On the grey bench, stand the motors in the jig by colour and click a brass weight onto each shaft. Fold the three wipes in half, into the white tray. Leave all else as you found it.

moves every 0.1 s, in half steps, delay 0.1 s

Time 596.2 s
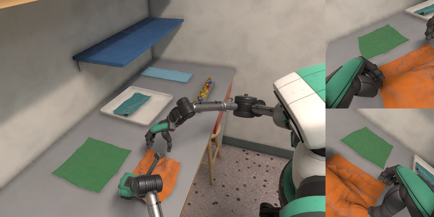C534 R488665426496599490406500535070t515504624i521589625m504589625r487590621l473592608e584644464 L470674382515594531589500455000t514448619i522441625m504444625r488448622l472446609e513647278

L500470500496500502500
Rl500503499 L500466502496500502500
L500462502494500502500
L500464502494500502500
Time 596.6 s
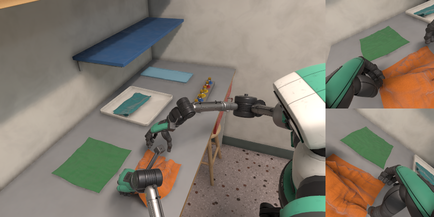C534 R488665426496599490406500535070t515504624i521589625m504589625r487590621l473589609e584644464 L469668382514595528590500455000t514448619i522441625m504444625r488448622l472446609e512644280

L500466500
L500472500498500502500
L500478500498500502500
L500488502
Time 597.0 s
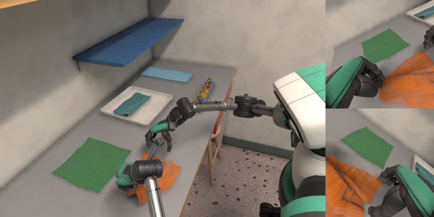C534 R488665426496599490406500535070t515504624i521589625m504589625r487590621l473591609e584644464 L469662382512596526590500455000t514448619i522441625m504444625r488448622l472446609e510642281

L500494500
hold
hold
hold
hold
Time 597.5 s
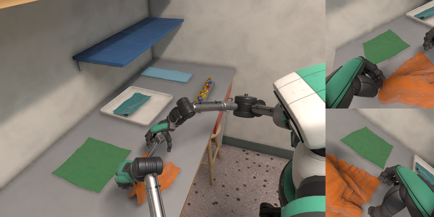C534 R488665426496599490406500535070t515504624i521589625m504589625r487590621l473591609e584644464 L469660382512596525590500455000t514448619i522441625m504444625r488448622l472446609e510642281

R500496496496500500500t500502500i500499500m500499500r500499500l500499500
R497492490492500503500t500503500i500497500m500497500r500497500l500498500
R495488482488500505500t501510500i500495500
R492486476484500507500t500503500i500497500
R488484471480500507500t500508500i500495500m500497500r500498500l499501499
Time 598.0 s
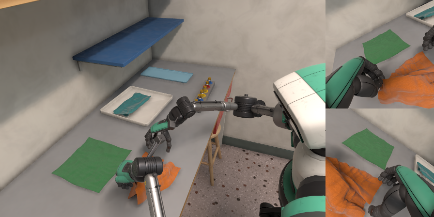C534 R487663423494599484406500535061t515510624i521586625m504586625r487587621l474585610e584645464 L469661382512596525590500455000t514448619i522441625m504444625r488448622l472446609e510642281

R488482465476500508500t501519498i500489500m500493500r500496500l499499499e498504496
R485482461475500510500t500501500i500499500m501500500l499501499
R485486459475500512500t500510499i500493500m500496500r500495500l499500498
R485494457473500512500t499492501i500502500m500498500r500497500l499501499 L502500500
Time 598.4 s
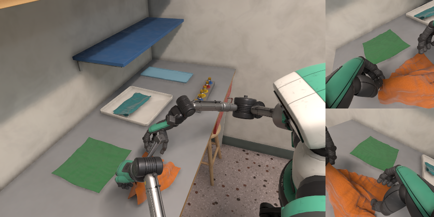C534 R484660416489594468406501535047t516519624i521580625m504583625r487583621l474582611e583647463 L469660382512596525590500455000t514448619i522441625m504444625r488448622l472446609e510642281

R483496457473500512500t500496500i500499500l499505498
R483502457475500510500m500498500r500498500l500499499
R485504459477500510500t500499500i500499500m500497500r500497500l500497499
R488504467478500507500l500495500
